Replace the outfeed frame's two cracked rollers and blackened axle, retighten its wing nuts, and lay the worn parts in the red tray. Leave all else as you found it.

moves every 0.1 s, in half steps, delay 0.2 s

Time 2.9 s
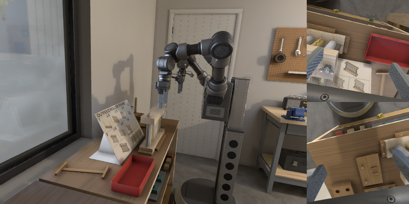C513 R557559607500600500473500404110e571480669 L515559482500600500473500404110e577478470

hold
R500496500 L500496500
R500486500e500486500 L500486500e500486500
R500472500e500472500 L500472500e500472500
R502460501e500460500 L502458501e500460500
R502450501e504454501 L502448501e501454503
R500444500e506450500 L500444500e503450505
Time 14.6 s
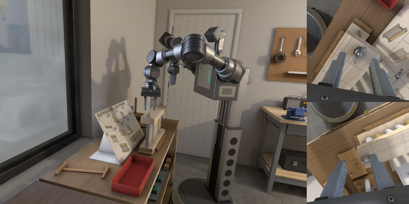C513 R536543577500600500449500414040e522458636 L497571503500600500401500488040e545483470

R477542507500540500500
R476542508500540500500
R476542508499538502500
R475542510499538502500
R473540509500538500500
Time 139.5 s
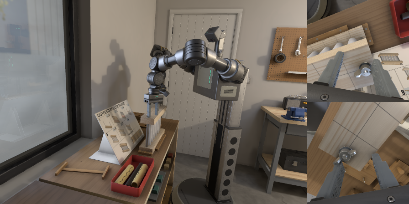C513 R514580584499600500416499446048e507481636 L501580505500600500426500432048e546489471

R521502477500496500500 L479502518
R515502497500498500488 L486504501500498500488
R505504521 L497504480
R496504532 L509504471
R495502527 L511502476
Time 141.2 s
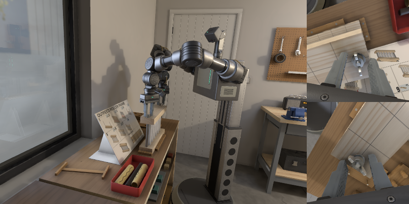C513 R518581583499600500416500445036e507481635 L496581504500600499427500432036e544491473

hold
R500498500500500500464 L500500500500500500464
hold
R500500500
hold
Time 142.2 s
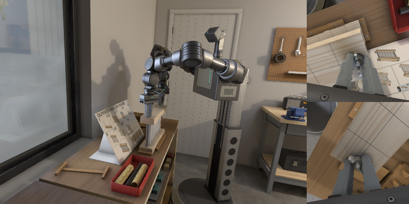C513 R518581583499600500415500447016e507482635 L496581504500600499427500432016e544491473

R500500500500558500500 L500498500500558500500
R500500500500560500500 L500498500500560500500
R500500500500560500500 L500498500500560500500
R500500500500560500500 L500498500500560500500
R500500500500560500500e500500500 L500498500500560500500
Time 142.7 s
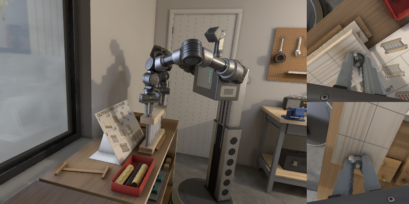C513 R518581584500600500401500485016e506483636 L496581504500600500405500467016e544488474

R500500500500560500500 L500498500500560500500
R500500500500560500500 L500498500500560500500e500484509
R498500499500562500500 L500498500500560500500
R498500499499560502500 L500498500500560500500
R498500499499560502500 L500498500500560500500e500500500
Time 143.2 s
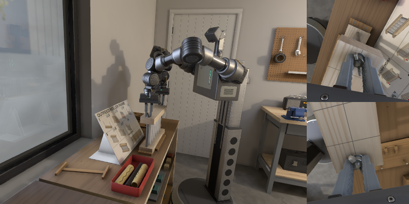C513 R518581584500600500407500536016e506484636 L496581504500600500402500519016e544485475

R498500499500562500500 L500498500500562500500
R498500499500562500500 L500498500500562500500
R498500499499562502500 L500498500500562500500
R500500500499558502500 L502498501500560500500e499504497
R500500500500546500500 L500498500499548502500
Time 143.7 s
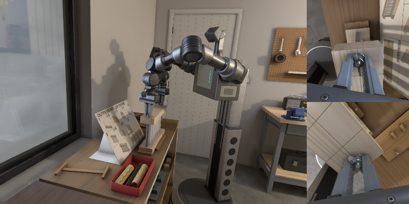C513 R518581583500600500437500577016e505487637 L496581504500600500424500565017e544484476

R500500500500534500500 L500498500500532500500
R500500500500526500500 L500498500500524500500
R500500500500524500500 L500498500500524500500
R500500500500500500500 L500500500500500500500
hold
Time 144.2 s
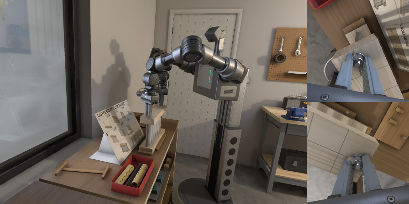C513 R518581583500600500463500593017e505488637 L496581504500600500447500585017e544485475

hold
hold
hold
R500500500500504500500
R500500500500522500500
R500500500500546500500
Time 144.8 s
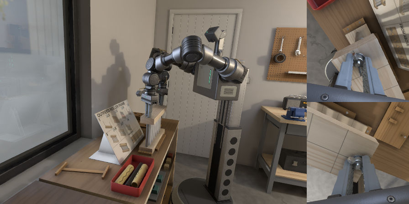C513 R518581583500600500462500593016e505488637 L496581504500600500446500584016e544485475

R500500500500562500500
R500500500500488500500
hold
hold
hold
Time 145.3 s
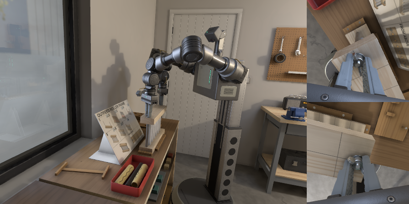C513 R518581583500600500470500595016e504488637 L496581504500600500445500584016e544485475

R502500501500500500500
R502500501500500500524 L500500500500500500524
hold
hold
hold
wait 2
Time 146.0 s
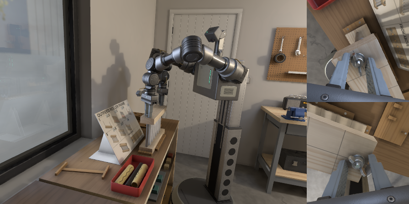C513 R518581583500600500469500595040e504488637 L496581504500600500445500584040e544485475

R500496500 L500496500
R500484500 L502486501
R502468501500500500540 L502472501
R505442507e516446513 L504446497
R513422518e529414522 L507426490500500500540
R527416542e533410545 L522416471
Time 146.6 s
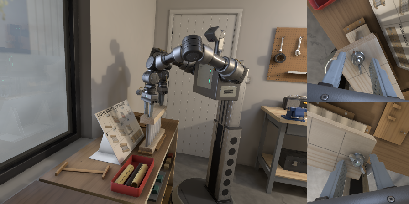C513 R519577583500600500469500595051e506483639 L496578504500600500445500584040e546481475

R543422564 L536418454
R548434571 L543426446
R544444567 L538440450
R532460551 L528460461
R519476533 L516476475
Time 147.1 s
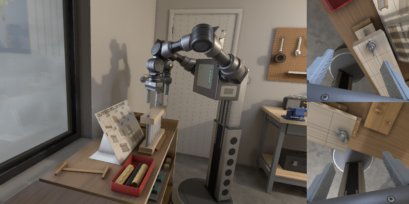C513 R527558596499600500469500595080e513466653 L503558495499600500445500584080e557470467

R509490514 L507490488
hold
R500500500
hold
hold
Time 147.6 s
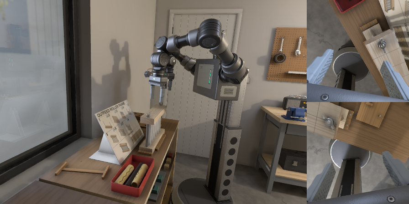C513 R530554602500600500469500595080e515463658 L506554490500600500445500584080e560468464

hold
hold
hold
hold
hold
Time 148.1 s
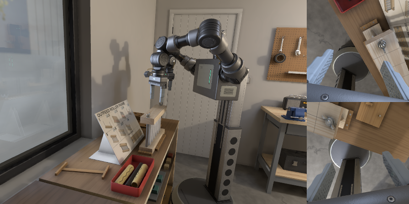C513 R530554602500600500469500595080e515464658 L506554490500600500445500584080e560468464

hold
hold
hold
hold
hold
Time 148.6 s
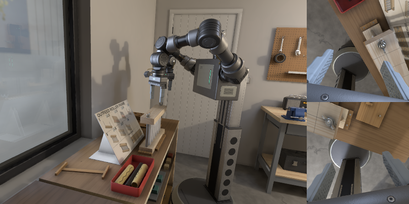C513 R530554602500600500469500595080e515464658 L506554490500600500445500584080e560468464

done
